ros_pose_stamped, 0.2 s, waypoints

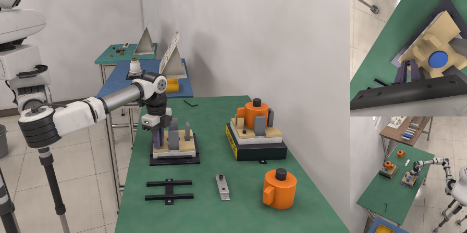R 696 -46 56, 0 0 -100, 47 88 0, 11. Base. Camera 865 -930 559, -11 91 -41, 99 11 -4
pose: {position: {x: 0.6959, y: -0.0463, z: 0.0563}, orientation: {x: 0.245, y: 0.970, z: -0.001, w: 0.001}}
gripper: {position: 0.0114}
base: {forward: 0.0000, left: 0.0000, turn_left: 0.000}

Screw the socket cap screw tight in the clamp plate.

pose: {position: {x: 0.6953, y: -0.0458, z: 0.0558}, orientation: {x: 0.487, y: 0.873, z: 0.002, w: -0.002}}
gripper: {position: 0.0000}
base: {forward: -0.0005, left: -0.0002, turn_left: 0.000}
